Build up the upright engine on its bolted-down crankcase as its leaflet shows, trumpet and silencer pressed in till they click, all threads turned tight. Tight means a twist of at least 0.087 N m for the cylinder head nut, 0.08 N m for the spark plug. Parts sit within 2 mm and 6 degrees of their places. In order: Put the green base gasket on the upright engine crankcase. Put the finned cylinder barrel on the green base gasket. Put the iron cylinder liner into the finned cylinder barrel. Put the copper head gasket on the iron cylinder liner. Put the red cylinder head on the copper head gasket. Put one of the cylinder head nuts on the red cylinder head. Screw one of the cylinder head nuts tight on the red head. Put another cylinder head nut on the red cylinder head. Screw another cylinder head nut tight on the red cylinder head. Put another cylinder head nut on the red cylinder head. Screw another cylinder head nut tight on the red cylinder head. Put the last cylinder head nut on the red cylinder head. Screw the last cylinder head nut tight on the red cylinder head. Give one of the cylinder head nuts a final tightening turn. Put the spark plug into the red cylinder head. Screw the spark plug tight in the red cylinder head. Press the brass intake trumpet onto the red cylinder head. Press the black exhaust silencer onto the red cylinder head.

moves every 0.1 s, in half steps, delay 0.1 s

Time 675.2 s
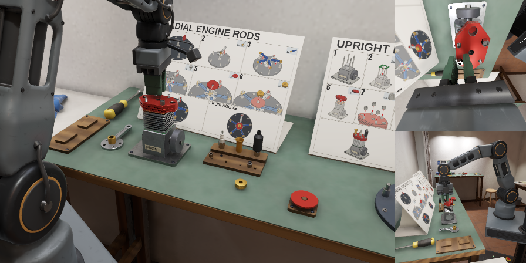C529 R477589453499600500499500400015e449511378

R501500498500430500500
R501500498500474500494
R500500500500496500496
hold
hold
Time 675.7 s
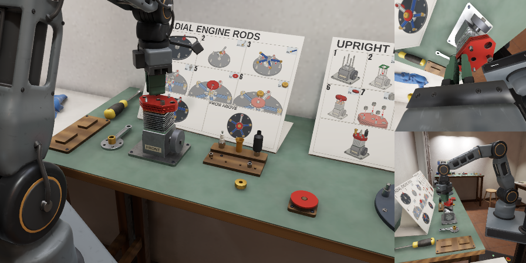C529 R477589453499600500541500409009e449511378

R500500500500510500500
R500500500500550500500
R500500500500592500500
R500500500500612500500
R501500498500616500500
